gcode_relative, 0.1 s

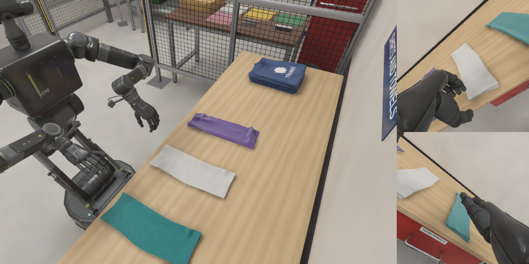R 382 -152 928, 38 0 -93, 93 0 38, 23, tips 61 101 75, 26 131 107, 4 147 108, -17 138 104, -40 121 87. L 449 127 962, 0 0 -100, -100 1 0, 42, tips 15 -18 124, 21 -75 125, 4 -76 125, -12 -76 122, -28 -78 109. Base. Camera 1053 -459 1761, -34 61 -72, 88 48 0

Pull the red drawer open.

T1 G91 G1 X0.0 Y0.0 Z0.0 A0.0 B0.0 C0.0 S0.0
T1 M100 (thumb) 2.1 -1.6 1.7
T1 M100 (index) 0.0 -10.7 -6.0
T1 M100 (middle) -0.5 -15.2 -4.3
T1 M100 (ring) 1.2 -22.1 -3.3
T1 M100 (little) 3.0 -20.2 1.2
T2 G91 G1 X0.0 Y0.0 Z0.0 A0.0 B0.0 C0.0 S42.0
